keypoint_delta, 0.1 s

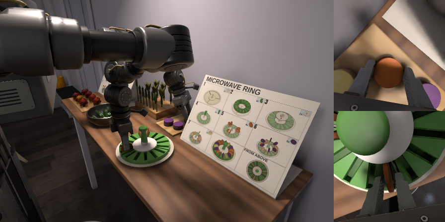R -176 448 648, 0 100 0, 43 0 -90, 20. L 93 452 879, 34 93 -16, -42 0 -91, 46. Base. Camera 497, -2 43 90, 100 4 0

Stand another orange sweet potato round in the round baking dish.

R500500500502500496498500504 L500500500502500504498500496 B500500500
